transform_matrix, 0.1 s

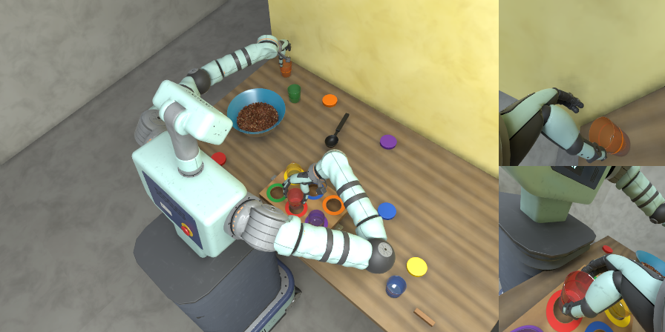R 269 -147 99, -36 -10 -93, -25 97 0, 46, tips 13 10 105, 18 68 106, 3 69 105. L 732 319 99, 16 7 -99, -92 -36 -17, 70, tips 12 2 104, 18 -80 105, 3 -81 105. Base. Camera -177 -607 1292, 30 46 -83, 70 -70 -13
right matrix: -0.897 -0.254 -0.363 0.269 -0.234 0.967 -0.097 -0.147 0.376 -0.002 -0.927 0.099; gripper: 0.046; thumb: 0.013 0.010 0.105; index: 0.018 0.068 0.106; middle: 0.003 0.069 0.105
left matrix: 0.371 -0.915 0.158 0.732 -0.929 -0.365 0.068 0.319 -0.005 -0.172 -0.985 0.099; gripper: 0.070; thumb: 0.012 0.002 0.104; index: 0.018 -0.080 0.105; middle: 0.003 -0.081 0.105
base: 0.000 0.000 0.000

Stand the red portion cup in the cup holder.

right matrix: -0.897 -0.253 -0.363 0.269 -0.234 0.967 -0.097 -0.147 0.375 -0.002 -0.927 0.095; gripper: 0.030; thumb: 0.012 0.014 0.105; index: 0.018 0.065 0.105; middle: 0.003 0.067 0.105
left matrix: 0.371 -0.915 0.158 0.732 -0.929 -0.365 0.069 0.319 -0.005 -0.172 -0.985 0.099; index: 0.018 -0.081 0.105
